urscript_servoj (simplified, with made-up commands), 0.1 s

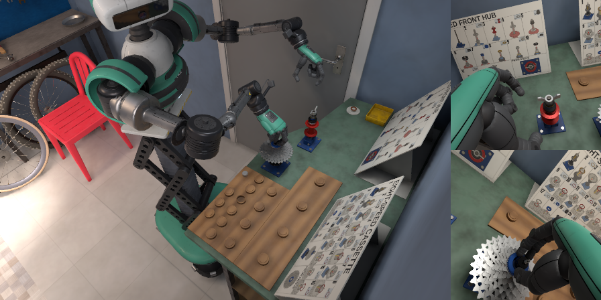R joints 83 19 -103 103 45 -92 115, 446 -2 156, 1 0 -100, 91 -43 1, 17, tips 15 31 124, 24 61 125, 6 63 125, -10 41 56, -22 42 51. L joints 38 52 -27 101 73 -67 23, 525 214 271, -8 -42 -90, -98 19 -1, 40, tips 15 -9 117, 15 -85 118, 6 -43 75, -9 -40 66, -21 -39 60. Torso joints 402. Base. Camera 567 -792 995, -26 62 -74, 95 28 -10
right: servoj([1.4447, 0.3234, -1.7989, 1.7969, 0.7795, -1.6032, 2.0136])
right: rq_move(211)
right: set_thumb([0.015, 0.031, 0.124])
right: set_index([0.024, 0.061, 0.125])
right: set_middle([0.006, 0.063, 0.125])
right: set_ring([-0.010, 0.041, 0.056])
right: set_little([-0.022, 0.042, 0.051])
left: servoj([0.6549, 0.9113, -0.4641, 1.7557, 1.2802, -1.1698, 0.4041])
left: rq_move(147)
left: set_thumb([0.015, -0.009, 0.117])
left: set_index([0.015, -0.085, 0.118])
left: set_middle([0.006, -0.043, 0.075])
left: set_ring([-0.009, -0.040, 0.066])
left: set_little([-0.021, -0.039, 0.060])
set_torso([0.402])
set_base([0.000, 0.000, 0.0000])

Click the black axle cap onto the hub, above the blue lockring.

right: servoj([1.4445, 0.3240, -1.7992, 1.7978, 0.7799, -1.6036, 2.0138])
right: rq_move(170)
right: set_thumb([0.014, 0.022, 0.124])
right: set_index([0.024, 0.071, 0.125])
right: set_middle([0.006, 0.072, 0.125])
right: set_ring([-0.010, 0.040, 0.060])
right: set_little([-0.022, 0.041, 0.054])
left: rq_move(148)
left: set_thumb([0.016, -0.009, 0.117])
left: set_index([0.015, -0.084, 0.118])
left: set_ring([-0.009, -0.040, 0.065])
